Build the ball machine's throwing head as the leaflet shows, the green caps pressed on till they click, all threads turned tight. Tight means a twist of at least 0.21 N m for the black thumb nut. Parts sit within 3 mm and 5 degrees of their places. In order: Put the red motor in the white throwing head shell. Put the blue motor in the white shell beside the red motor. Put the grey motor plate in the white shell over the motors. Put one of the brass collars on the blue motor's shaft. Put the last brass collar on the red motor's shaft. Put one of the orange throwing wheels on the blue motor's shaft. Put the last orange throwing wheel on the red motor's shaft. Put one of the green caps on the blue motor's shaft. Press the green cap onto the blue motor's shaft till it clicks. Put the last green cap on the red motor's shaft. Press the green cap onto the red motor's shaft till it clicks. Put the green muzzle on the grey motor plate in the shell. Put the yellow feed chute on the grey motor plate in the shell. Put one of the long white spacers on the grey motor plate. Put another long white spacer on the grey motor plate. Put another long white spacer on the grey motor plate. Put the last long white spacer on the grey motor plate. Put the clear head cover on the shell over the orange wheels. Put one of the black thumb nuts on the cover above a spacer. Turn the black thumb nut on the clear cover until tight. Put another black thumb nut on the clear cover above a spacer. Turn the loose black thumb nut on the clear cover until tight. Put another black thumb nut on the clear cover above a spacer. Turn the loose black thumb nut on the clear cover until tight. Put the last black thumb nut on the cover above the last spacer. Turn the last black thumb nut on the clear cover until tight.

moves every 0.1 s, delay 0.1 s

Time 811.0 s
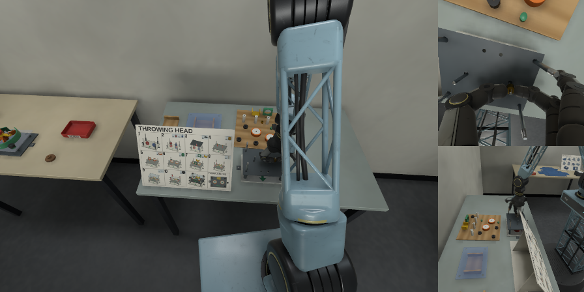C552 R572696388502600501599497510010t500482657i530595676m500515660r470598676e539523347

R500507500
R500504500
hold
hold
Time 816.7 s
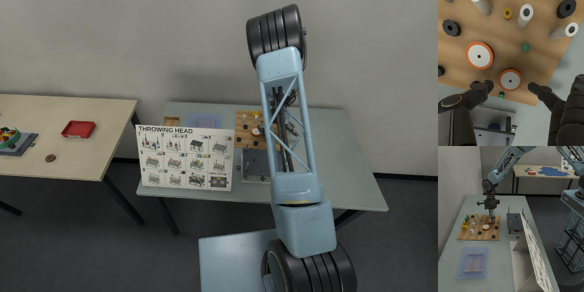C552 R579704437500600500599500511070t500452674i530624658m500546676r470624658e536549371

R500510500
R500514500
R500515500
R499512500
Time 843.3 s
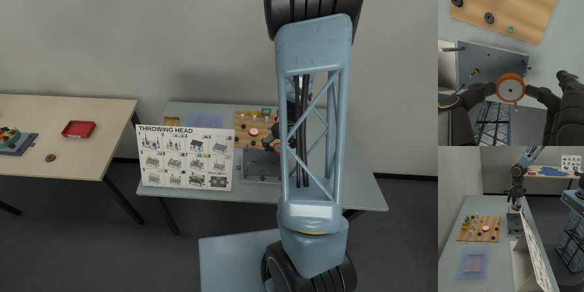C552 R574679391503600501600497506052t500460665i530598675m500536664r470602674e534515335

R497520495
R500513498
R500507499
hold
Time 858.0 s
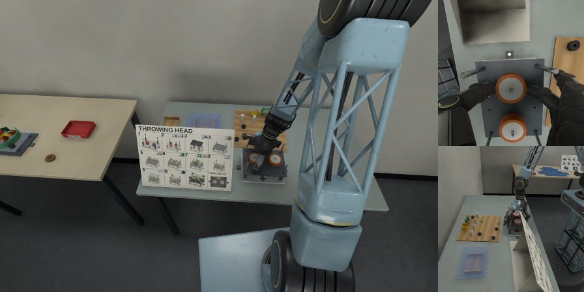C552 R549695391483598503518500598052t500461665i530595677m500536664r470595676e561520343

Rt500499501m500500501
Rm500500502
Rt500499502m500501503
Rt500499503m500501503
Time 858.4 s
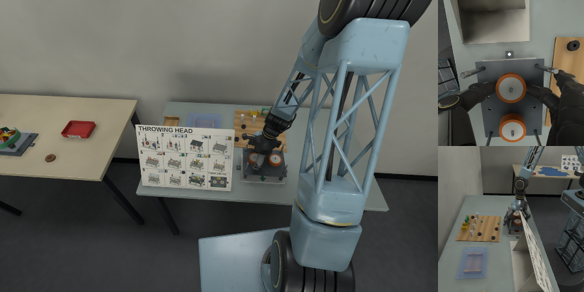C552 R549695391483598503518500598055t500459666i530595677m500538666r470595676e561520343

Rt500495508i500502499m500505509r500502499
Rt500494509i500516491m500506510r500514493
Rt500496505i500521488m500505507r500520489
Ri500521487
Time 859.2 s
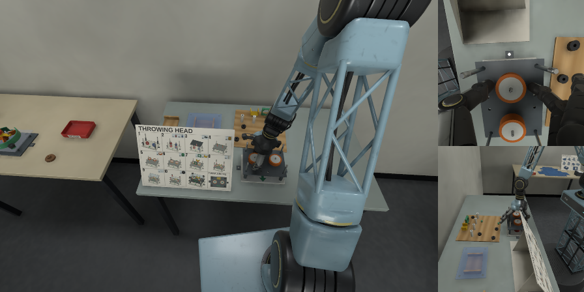C552 R549695391483598503518500598069t500453674i530622659m500545677r470622659e561520343

Ri500502498
hold
Ri500501499
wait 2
R500499500
R500496500
R500492500
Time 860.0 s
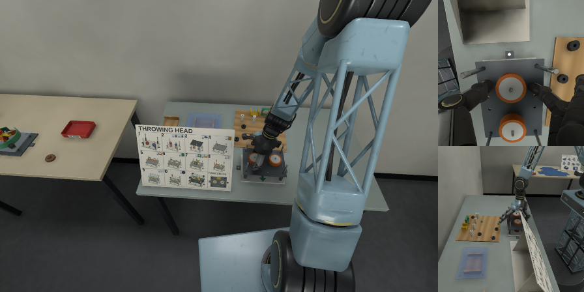C552 R549695391483598503518500598070t500452675i530624657m500546677r470624657e561520343

R500488499
R500484499
R500486500
R500492500
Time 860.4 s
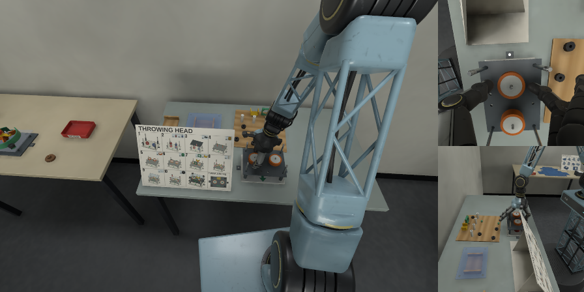C552 R549690391483598503518500598070t500452675i530624657m500546676r470624657e560517339

hold
hold
hold
R500494501t500504495m500496495
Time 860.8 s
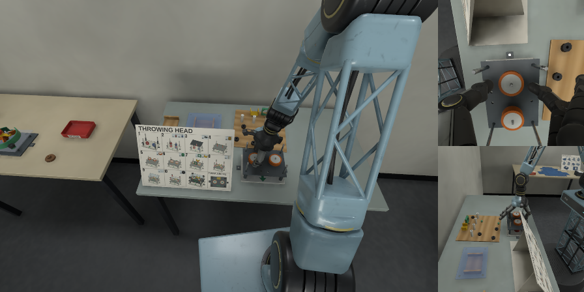C552 R549688391483598503518500598070t500452675i530624657m500546676r470624657e559516337

R501486501t500507490m500493490
R502475503500502499500t500510485m500490485
R504470507500506499500t500511487m500490488
R512477521499517497500t500509491m500490493
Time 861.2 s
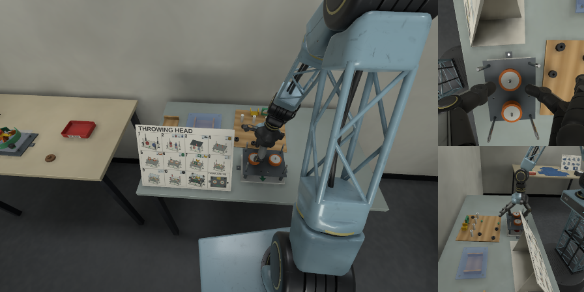C552 R549681392484599504520500598053t500460664i530624657m500536665r470624657e557513333

R522490534498528495500m500490497
R526507542497534494500m500494499
R526518543496534494500t500502500m500494499
R526526542496534495500t500504502m500496500
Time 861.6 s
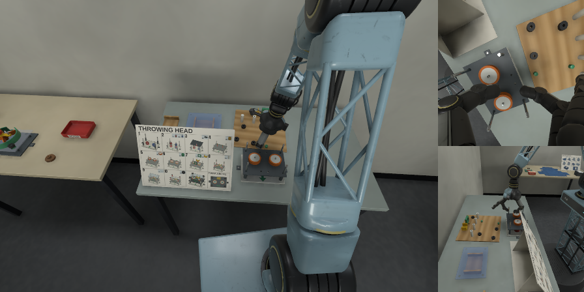C552 R559678406492600505557501582035t500468656i530624657m500527660r470624657e550514334

R525530541496532495500t500507501
R521537535497528496500t500507499i500498502m500493497r500498502
R517542528497522496500t500500501i500501500m500499500r500500499e484541543
R511542516499513498500t500501500e491536534
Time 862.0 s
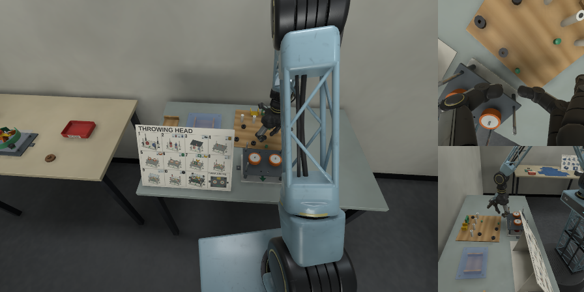C552 R569692421498600501587501550024t500474657i530624658m500521659r470624658e542529353

R504537507500505499500t500503499i500498502m500494498r500499501e498526524
R502527500t500501500i500499500m500502501r500503497
R501520499t500501500i500501499r500503497
R500513499r500504496
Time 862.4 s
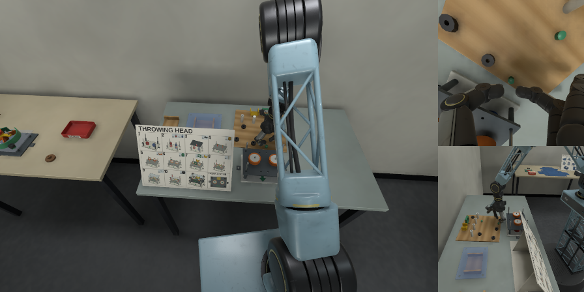C552 R571706424500600499590500543023t500475657i530621660m500521659r470621660e541542366

R499507500i500505496r500505496
R499502500r500503497
Ri500502498r500504496
Rr500501499
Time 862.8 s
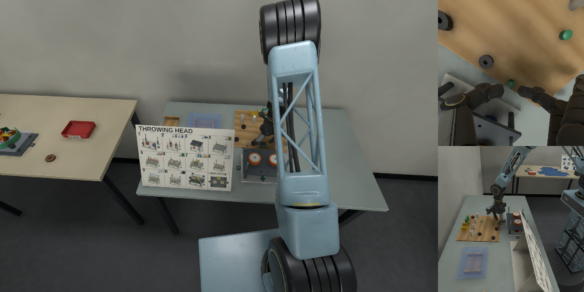C552 R571708424500600500590500543025t500475658i530625656m500523660r470623658e541543367

hold
hold
R501502500
R502505499
R502510499
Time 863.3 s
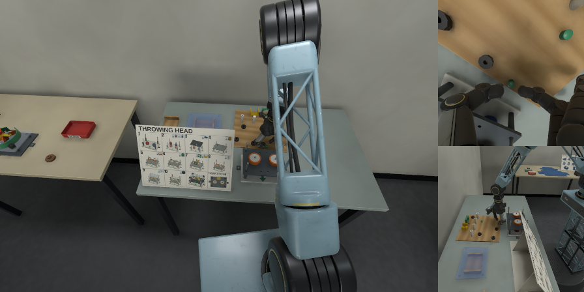C552 R571709424500600500590500543025t500475658i530625656m500523660r470625657e541543367

R501515499
R500516500
R500513500
R500507500
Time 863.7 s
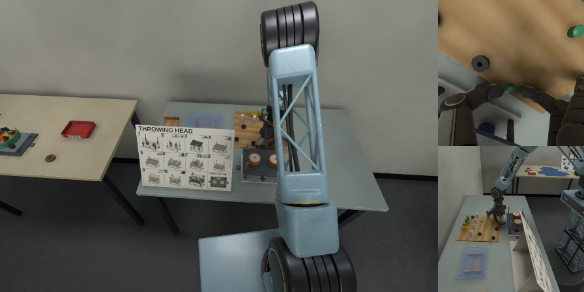C552 R571715424500600500590500543025t500475658i530625656m500523660r470624657e543548370

hold
hold
R499501499t500503501m500497501
R499499499t500504501m500496501
hold
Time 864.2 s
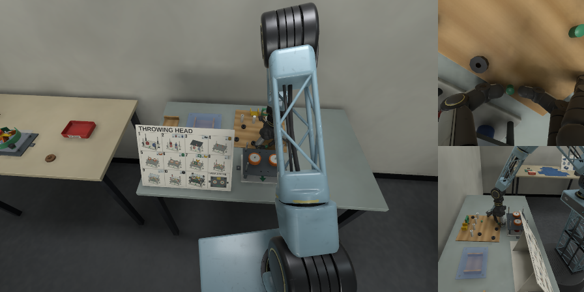C552 R571715424500600500590500543024t500475657i530625656m500523659r470624657e543548370

Rt500504500m500495500
Rt500504500m500495500
Rm500495500
Rt500499500m500499500
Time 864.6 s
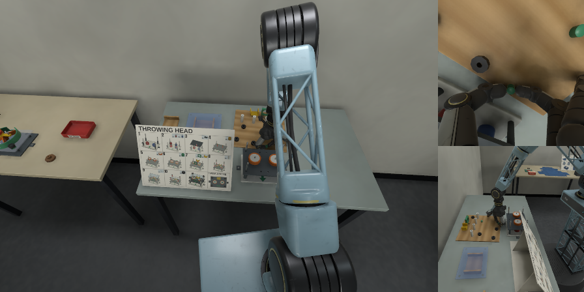C552 R571715424500600500590500543015t500479658i530625656m500517660r470624657e543547370

R500499500t500500498i500498502m500497498r500498501
R500493500t500502498i500493506m500495497r500493506
R500485499t500503498r500493506
R501475494500501500500t500504499i500493506m500495498r500492506
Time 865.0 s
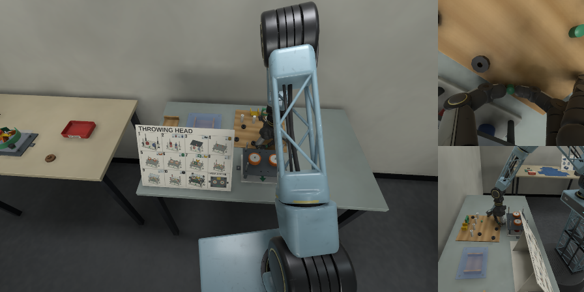C552 R571713424500600500590500543013t500480657i530622660m500515659r470621660e542545368

R501467488500502500500i500492506r500492506
R501459479500503499500i500492506m500495498r500492506
R501454472500504499500i500492506r500492505
R501453467500504499500i500492505m500494498r500492505
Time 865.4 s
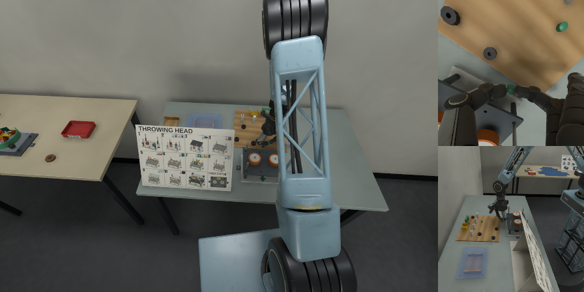C552 R571701419500600500591500541012t500480658i530614666m500516660r470613666e541536360

R502457463500505499500i500492505r500492505
R503467456500506499500r500492505
R502480451499507498500i500494503r500492505
R502497457499506498500
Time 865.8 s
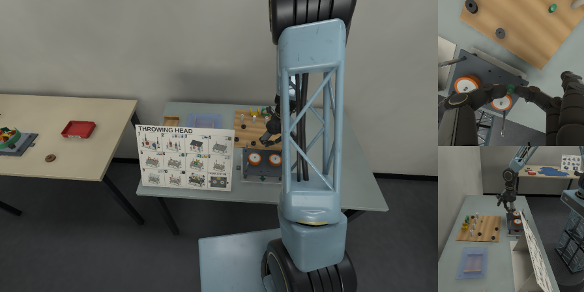C552 R572683404502600502594498534012t500480658i530605672m500515660r470604672e539520342

R501512468499504499500i500495502r500497501
R501519482499503500500i500495502
R501517492i500495502
R500512497i500495502r500498501
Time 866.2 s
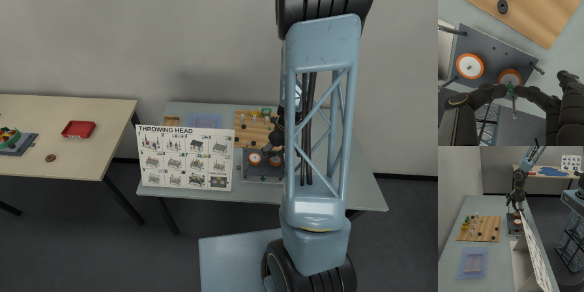C552 R572686389503600501596497527012t500480658i530599674m500515660r470597675e539517338

R500507500
hold
hold
hold
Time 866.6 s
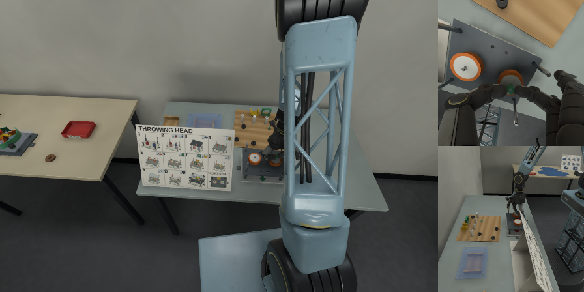C552 R572689389503600501596497527012t500480658i530594676m500515660r470596676e540519341

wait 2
R500501499
R501501499
R501501499
R500502500
R500504500
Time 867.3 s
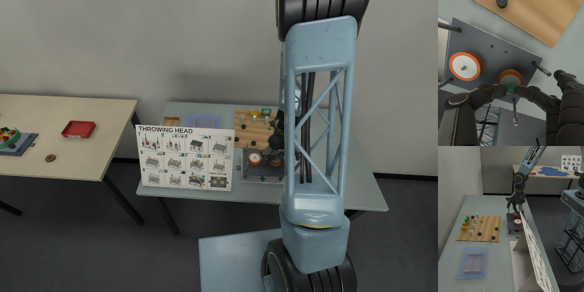C552 R573690389503600501596497527012t500480658i530594676m500515660r470596676e540519341

R500505500
R500504500
R500504500
hold
